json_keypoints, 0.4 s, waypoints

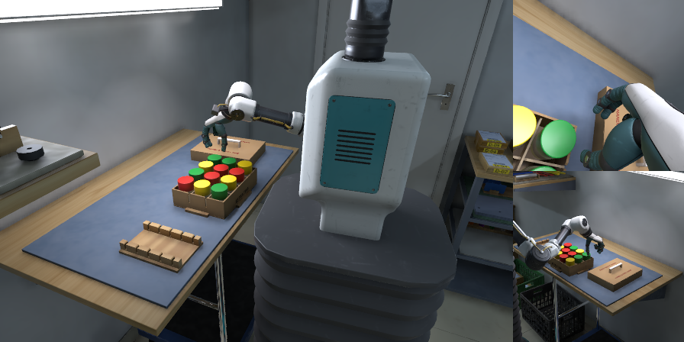R 449 -446 118, 0 1 -100, 94 -33 -1, 55, tips 15 12 125, 23 81 126, 6 82 126, -10 40 66, -22 39 60. Base. Camera -1 590 603, 24 -85 -46, -96 -28 1
{"arm": {"points": [449.3, -447.3, 238.4, 413.5, -434.1, 118.7, 484.2, -458.6, 118.2], "thumb": [14.6, 11.7, 124.6], "index": [23.4, 81.5, 125.6], "middle": [5.9, 81.6, 125.6], "ring": [-10.1, 40.1, 65.8], "little": [-21.5, 38.7, 59.7]}, "base": [0.0, 0.0, 0.000]}

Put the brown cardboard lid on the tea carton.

{"arm": {"points": [452.2, -501.1, 234.5, 425.5, -474.2, 114.8, 477.9, -527.2, 114.3], "thumb": [14.7, 11.8, 124.6], "index": [23.4, 81.3, 125.7], "middle": [5.9, 81.4, 125.6], "ring": [-10.1, 40.2, 65.8], "little": [-21.3, 38.6, 59.8]}}
